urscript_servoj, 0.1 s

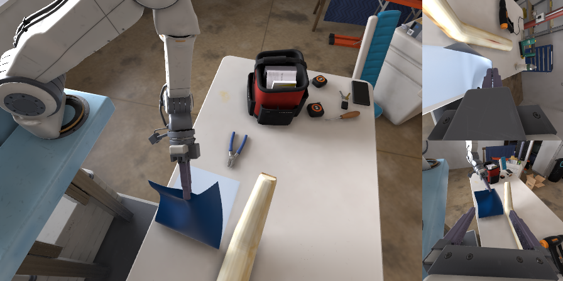R joints 57 20 144 47 72 17, 493 -200 452, 29 83 -47, 93 -36 -7, 80. L joints 26 52 136 91 49 -117, 589 131 265, 26 -72 -65, -6 -68 73, 2. Torso joints 941. Camera 716 -46 865, -15 50 -85, 97 26 -2
servoj([0.9926, 0.3539, 2.5159, 0.8274, 1.2610, 0.3022]) # right
rq_move(0) # right
servoj([0.4541, 0.9049, 2.3783, 1.5826, 0.8584, -2.0446]) # left
rq_move(250) # left
set_torso([0.941])

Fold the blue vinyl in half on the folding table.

servoj([0.4550, 0.9051, 2.3786, 1.5819, 0.8590, -2.0464]) # left
rq_move(255) # left
